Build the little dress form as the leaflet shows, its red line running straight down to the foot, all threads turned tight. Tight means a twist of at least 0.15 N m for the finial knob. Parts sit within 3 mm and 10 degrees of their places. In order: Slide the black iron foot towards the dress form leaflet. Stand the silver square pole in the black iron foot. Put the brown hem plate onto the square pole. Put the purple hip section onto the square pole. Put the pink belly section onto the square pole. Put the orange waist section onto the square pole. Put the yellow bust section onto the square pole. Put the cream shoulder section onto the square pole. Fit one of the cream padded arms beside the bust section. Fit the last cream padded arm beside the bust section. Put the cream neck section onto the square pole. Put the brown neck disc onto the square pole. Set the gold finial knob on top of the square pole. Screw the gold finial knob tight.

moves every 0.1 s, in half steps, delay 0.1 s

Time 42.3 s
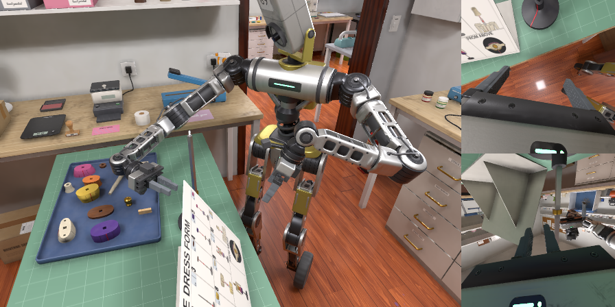C533 R456646421586514452546518587023e447627509 L531647424457590494524518595110e621618417

R474516477505496538505 L588448462502482513500
R471516481505496538500 L588448462502482513500
R468518484505496538506 L590448461502482513500
R466518490505496538500 L592448461502482513500
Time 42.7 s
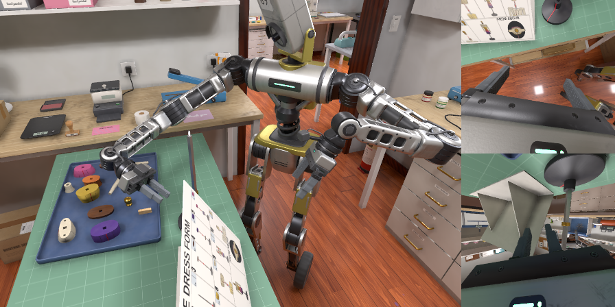C533 R449650416579542456535527590034e447615498 L553634415448585487507519598110e651604429

R464518495505498538506 L592448461502482513500
R464516499505496538500 L589446460502482513500
R461516503505496538506 L589448460502482513500
R460518504503496539500 L582452463502482513500
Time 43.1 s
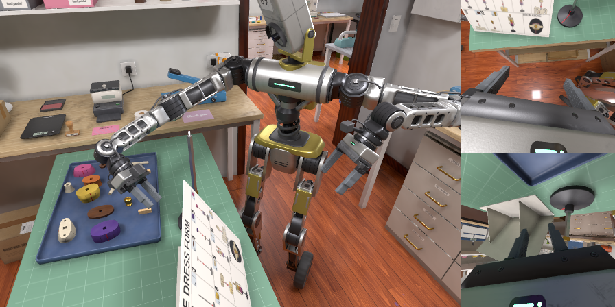C533 R442653416567562460525532591046e446611496 L570624407443580482493518598110e666590444

R458518505503496539506 L572460470503484510500
R458516505505496538500 L551472478501490506500
R460516504505496538505 L531482485500494504500
R458516505505496538500 L514492493
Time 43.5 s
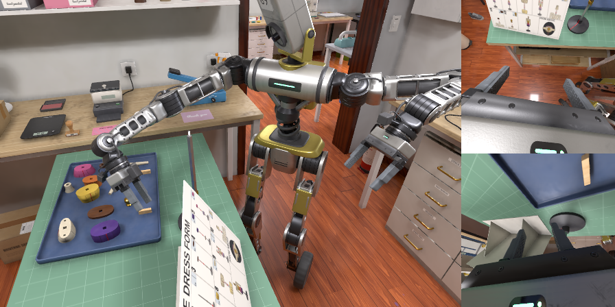C533 R432657417545581464511535593057e444607498 L584616401440576476482516597110e673576461

R456514505505496538506
R458514505505496538500
R459514506505496538506
R458512509505496538500
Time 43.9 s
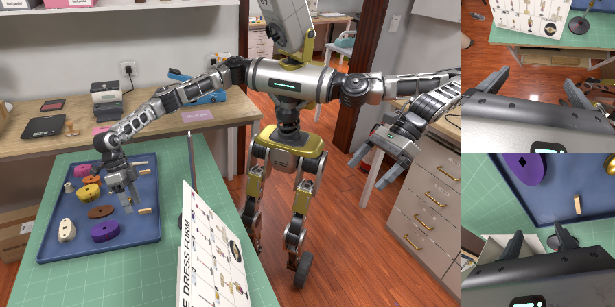C533 R424660418525591468499534594069e443606500 L585616401439576476482516597110e673576462

R457512512505496538506
R456512514505496538500
R457510516505496538500
R456510519505496538500
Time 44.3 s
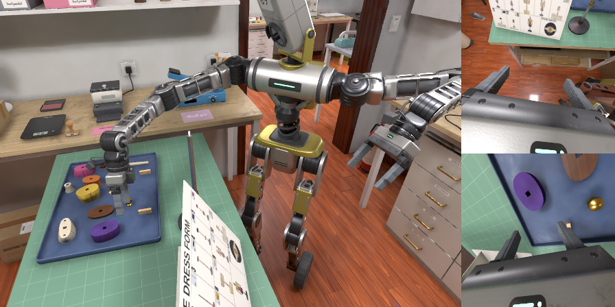C533 R414662420499596471487528595075e440604503 L585616401440576476482516597110e673576462

R457510521505496538500
R456510523505496538500
R457510525505494538503
R456510528505494538500
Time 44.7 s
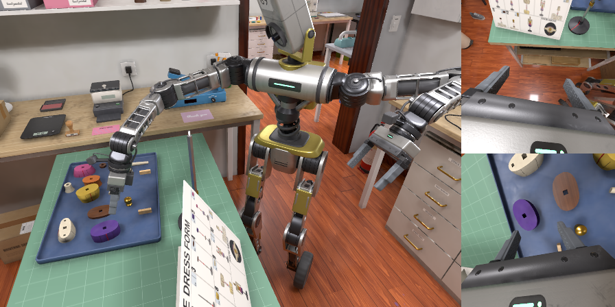C533 R403665426469592474476519595078e437604509 L585616401440576476482516597110e673576462

R457508531504496536500
R456508534504496536500
R455508535505496538500
R460506532503496534500
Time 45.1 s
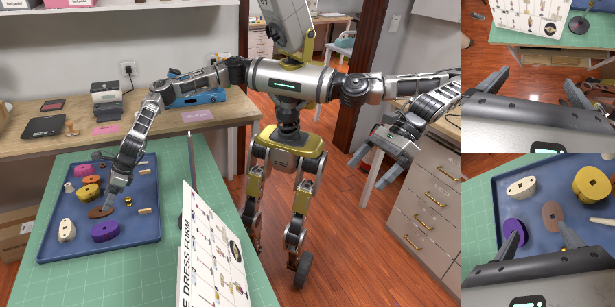C533 R395666432449582475469509595078e436604514 L585616401440576476482516597110e673576462

R468504526503496530500
R476502520503498521500
R485502511502500513500
R492500506501500506500
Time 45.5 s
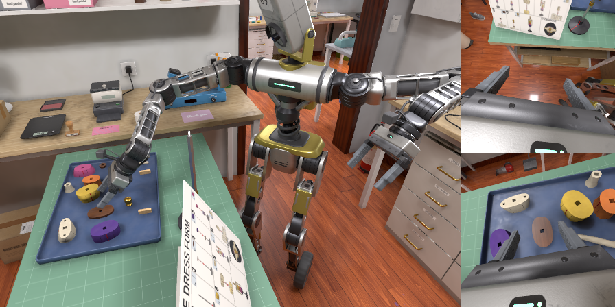C533 R388667437435572476466501594078e435605518 L585616401440576476482516597110e673576462

hold
hold
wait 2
R495522498
R488544494
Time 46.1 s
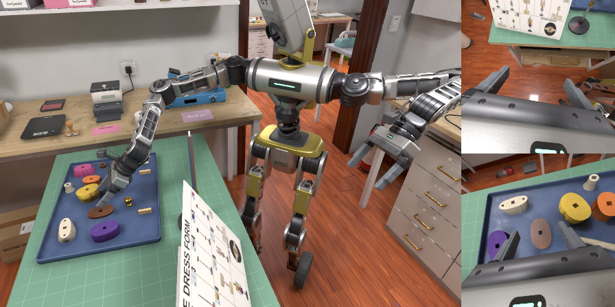C533 R388667438433570476466500594078e435606518 L585616401440576476482516597110e673576462

R486556493500502500500
R486552493
R487542495
R489530496
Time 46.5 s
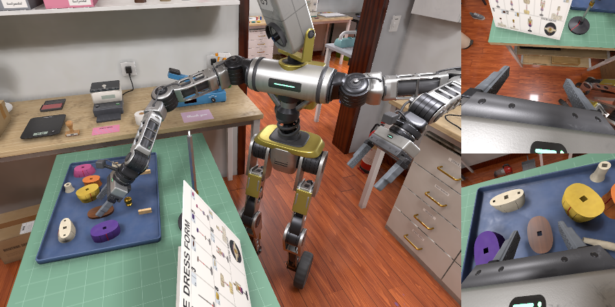C533 R385678436433571476467500594078e437611514 L585616401440576476482516597110e673576462

R495516498
hold
hold
R500500500500500500473
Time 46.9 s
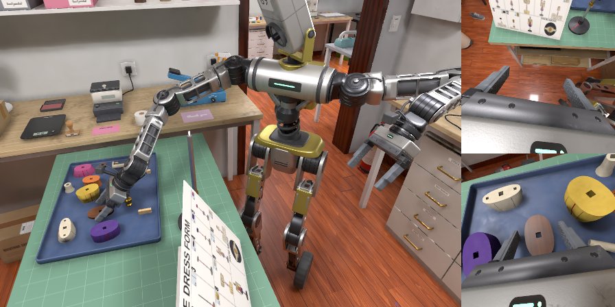C533 R384681436433570476467500594078e439613512 L585616401440576476482516597110e673576462

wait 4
R500500500500500500496
hold
hold
R500476500
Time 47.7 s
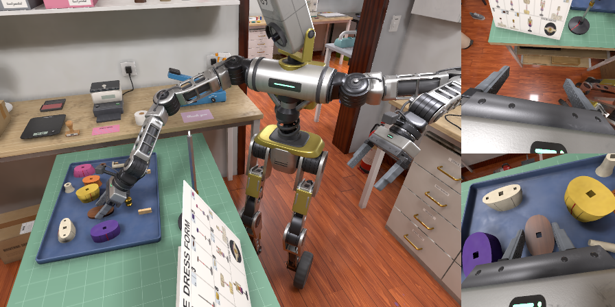C533 R384681436433570476467500594055e439613512 L585616401440576476482516597110e673576462

R503450501
R512424507500498500500
R525414515500494500500
R546416527500490500500
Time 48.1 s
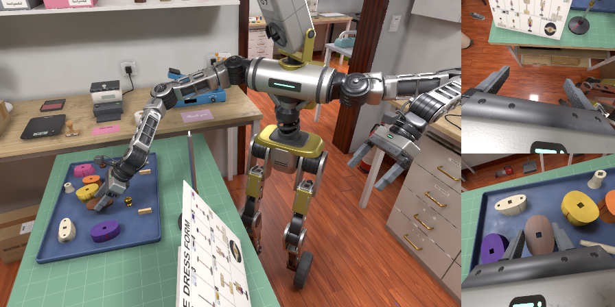C533 R386667437433570475465501594055e435606519 L585616401440576476482516597110e673576461

R566426537500486500500
R576430539500484500500
R582432536502484499500
R584434531502484499500
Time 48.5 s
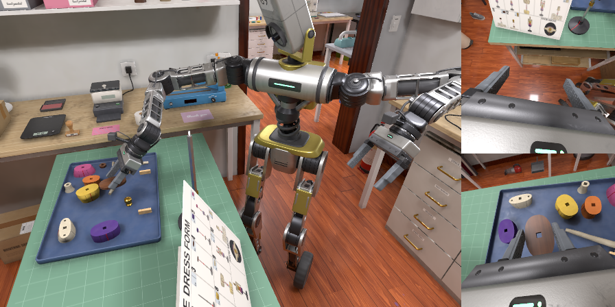C533 R402651445437570468455500589055e431599534 L585616401440576476482516597110e673576461

R585434526500484500500e497468539
R585432521500484500500e499472529
R588432518502484499500 Le502508499
R589434511502482499500
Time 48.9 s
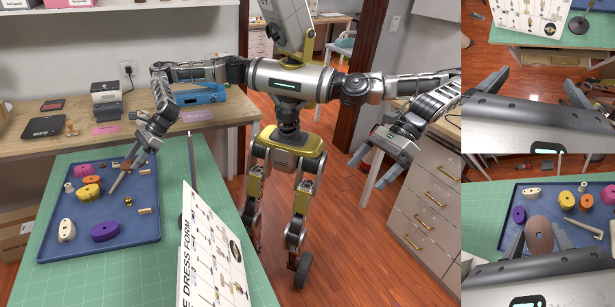C533 R421636450441570460444500583055e431594541 L585616401440576476482516597110e673576461

R589432506500482500500
R589430502500482500500
R591430496500482500500
R591432490499482498500e501470455 Le500500500
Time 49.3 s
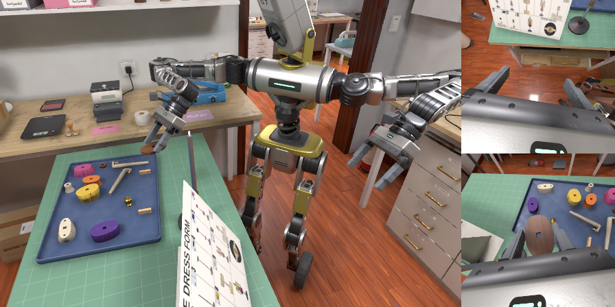C533 R440621451447570452433500575055e431590538 L585616401440576476482516597110e673577461

R591432486499484498500
R589432482500484500500
R590434479502482499500
R588434476502482499500
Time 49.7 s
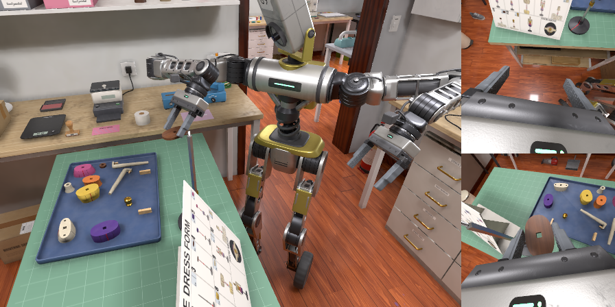C533 R457608448452570447426500567055e431585528 L585616401440576476482516597110e673577461

R586434472500484500500e525448426
R579442471500486500500e529436440
R568450474500488500500e530442452
R549464481499490498500e523454474 L500500500
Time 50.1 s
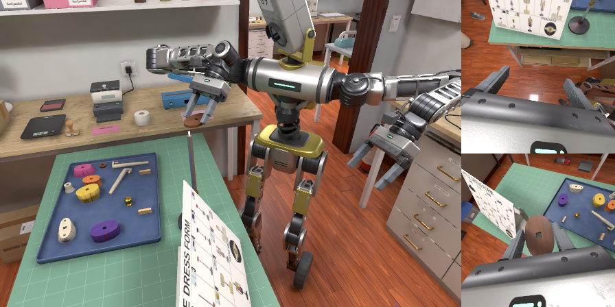C533 R475595443459570442419500558055e437574513 L585616401440576476482516597110e673577461

R529478486497494499500e515464490
R513490494e508478498
R504498498500498500500
hold
